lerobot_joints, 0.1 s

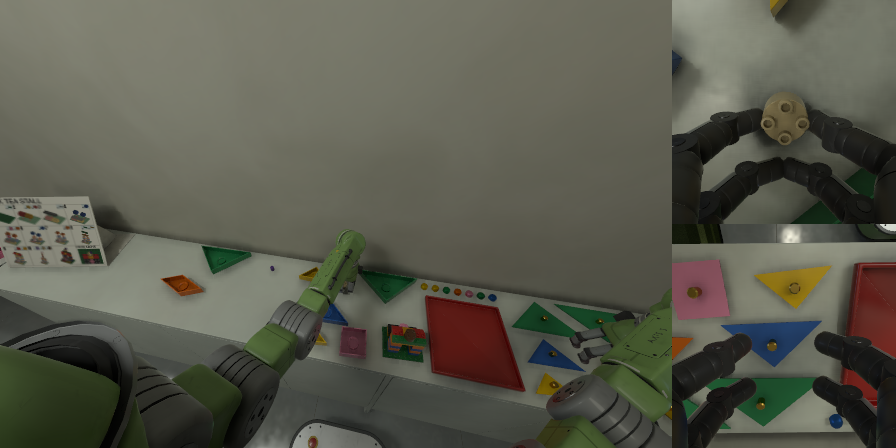R joints 50 17 55 36 129 137 -12, 417 -600 175, 0 0 -100, -1 100 0, 43, tips 19 -30 147, 18 29 146, -18 29 146, -18 -29 146. L joints -16 26 19 46 36 -110 -134, 589 55 25, 1 0 -100, 100 -9 1, 25, tips 19 21 146, 18 -20 146, -18 -5 140, -18 5 140. Torso joints 826. Base. Camera 115 12 817, 71 13 -70, 18 -98 0
{"right_j1.pos": 50.4, "right_j2.pos": 16.7, "right_j3.pos": 54.8, "right_j4.pos": 35.9, "right_j5.pos": 128.8, "right_j6.pos": 136.8, "right_j7.pos": -12.4, "right_grip.pos": 34, "right_thumb_x.pos": 18.6, "right_thumb_y.pos": -29.7, "right_thumb_z.pos": 146.6, "right_index_x.pos": 18.4, "right_index_y.pos": 29.3, "right_index_z.pos": 146.2, "right_middle_x.pos": -18.4, "right_middle_y.pos": 29.2, "right_middle_z.pos": 146.3, "right_ring_x.pos": -18.4, "right_ring_y.pos": -29.5, "right_ring_z.pos": 146.5, "left_j1.pos": -15.5, "left_j2.pos": 26.1, "left_j3.pos": 18.7, "left_j4.pos": 46.3, "left_j5.pos": 35.7, "left_j6.pos": -110.3, "left_j7.pos": -133.7, "left_grip.pos": 20, "left_thumb_x.pos": 18.7, "left_thumb_y.pos": 20.8, "left_thumb_z.pos": 145.6, "left_index_x.pos": 18.4, "left_index_y.pos": -20.2, "left_index_z.pos": 146.0, "left_middle_x.pos": -18.4, "left_middle_y.pos": -5.1, "left_middle_z.pos": 140.2, "left_ring_x.pos": -18.4, "left_ring_y.pos": 5.1, "left_ring_z.pos": 140.4, "t1.pos": 826.1, "forward.pos": 0.0, "left.pos": 0.0, "turn_left.pos": 0.0}

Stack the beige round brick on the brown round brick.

{"right_j1.pos": 50.4, "right_j2.pos": 16.7, "right_j3.pos": 54.8, "right_j4.pos": 35.9, "right_j5.pos": 128.8, "right_j6.pos": 136.8, "right_j7.pos": -12.4, "right_grip.pos": 34, "right_thumb_x.pos": 18.6, "right_thumb_y.pos": -30.0, "right_thumb_z.pos": 146.6, "right_index_x.pos": 18.4, "right_index_y.pos": 29.8, "right_index_z.pos": 146.3, "right_middle_x.pos": -18.4, "right_middle_y.pos": 29.3, "right_middle_z.pos": 146.2, "right_ring_x.pos": -18.4, "right_ring_y.pos": -29.5, "right_ring_z.pos": 146.4, "left_j1.pos": -15.6, "left_j2.pos": 25.0, "left_j3.pos": 21.0, "left_j4.pos": 47.3, "left_j5.pos": 37.4, "left_j6.pos": -113.5, "left_j7.pos": -132.0, "left_grip.pos": 8, "left_thumb_x.pos": 18.6, "left_thumb_y.pos": -4.9, "left_thumb_z.pos": 133.8, "left_index_x.pos": 18.4, "left_index_y.pos": 16.8, "left_index_z.pos": 126.0, "left_middle_x.pos": -18.4, "left_middle_y.pos": 13.7, "left_middle_z.pos": 129.3, "left_ring_x.pos": -18.4, "left_ring_y.pos": -13.7, "left_ring_z.pos": 129.5, "t1.pos": 826.2, "forward.pos": 0.0, "left.pos": -0.2, "turn_left.pos": 0.0}
